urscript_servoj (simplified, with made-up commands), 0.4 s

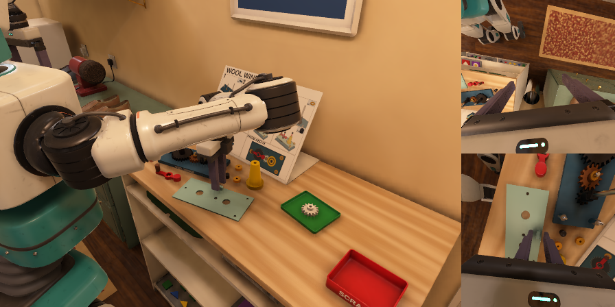R joints 99 49 -117 107 -90 69 -32, 436 -239 871, 0 0 -100, 100 -2 0, 28. L joints -12 118 30 110 121 -94 32, 363 369 1133, 0 0 -100, 0 100 0, 128. Torso joints 387. Base. Camera -193 -625 1454, 74 40 -54, 46 -89 -3
right: servoj([1.7326, 0.8485, -2.0454, 1.8686, -1.5706, 1.2048, -0.5531])
right: rq_move(199)
left: servoj([-0.2113, 2.0578, 0.5218, 1.9199, 2.1135, -1.6479, 0.5517])
left: rq_move(0)
set_torso([0.387])
set_base([0.000, 0.000, 0.0000])

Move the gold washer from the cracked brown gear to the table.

right: servoj([1.8136, 0.7253, -1.9907, 1.9104, -1.4796, 1.2705, -0.4144])
left: servoj([-0.2118, 2.0580, 0.5218, 1.9189, 2.1136, -1.6480, 0.5510])
